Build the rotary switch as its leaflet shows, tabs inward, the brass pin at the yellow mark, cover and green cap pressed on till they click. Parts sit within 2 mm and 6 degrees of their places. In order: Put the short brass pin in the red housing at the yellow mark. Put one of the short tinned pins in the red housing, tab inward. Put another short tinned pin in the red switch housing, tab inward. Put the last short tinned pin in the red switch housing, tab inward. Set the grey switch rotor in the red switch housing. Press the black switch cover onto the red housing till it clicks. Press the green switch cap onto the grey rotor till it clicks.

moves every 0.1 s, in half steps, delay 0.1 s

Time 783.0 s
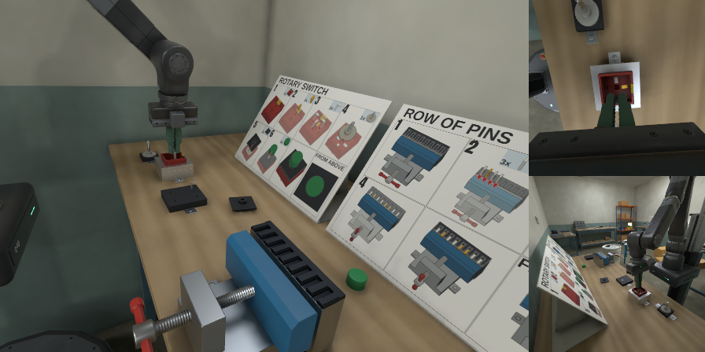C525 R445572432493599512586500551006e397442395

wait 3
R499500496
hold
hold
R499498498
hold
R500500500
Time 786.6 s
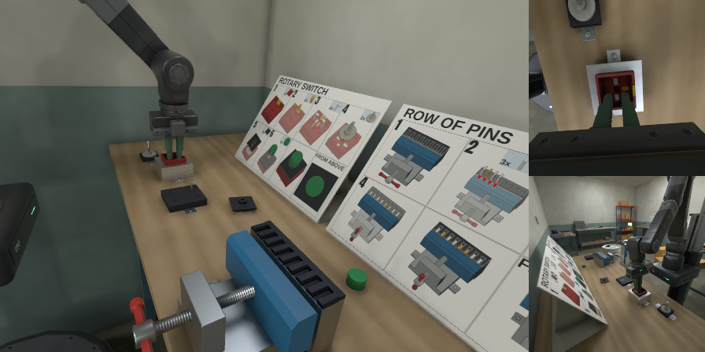C525 R445574431493599512587500549014e400444398

R530478460500568500500
R537494453499578498500
R535498454497580499500
R533500455498582501500
R534500452498582501500
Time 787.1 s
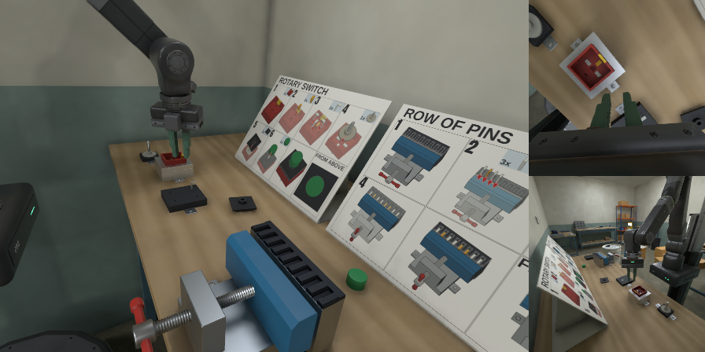C525 R454570420502599513599500485019e398440389

R534500452498582501500
R532500453498580501500
R531504455498576501500
R528510459498568501500
R517524475499544498500
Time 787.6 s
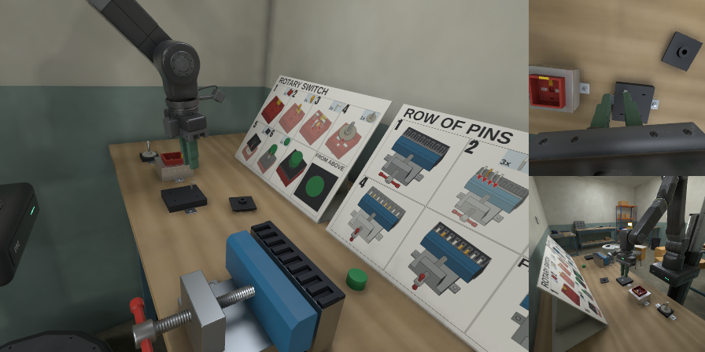C525 R463571407508599507562501422019e401440386

R505534490499518498500
R499524498
hold
hold
hold
